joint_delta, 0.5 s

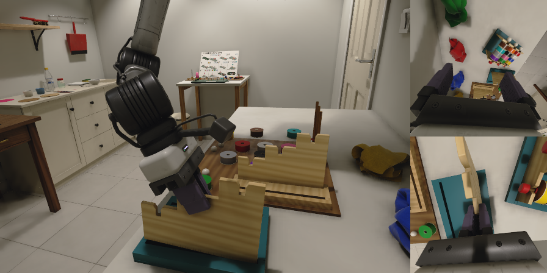R joints 1 24 -32 105 43 -79 121, 345 -122 125, -2 44 -90, 100 4 0, 8. L joints 56 15 -41 79 45 -115 39, 607 135 401, 0 0 -100, 0 -100 0, 94. Torso joints 587. Base. Camera 654 6 356, -88 -31 -35, -32 95 -6

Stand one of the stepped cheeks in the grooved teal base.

R491501513479539531464492 L500501500501500499500500 B500500500
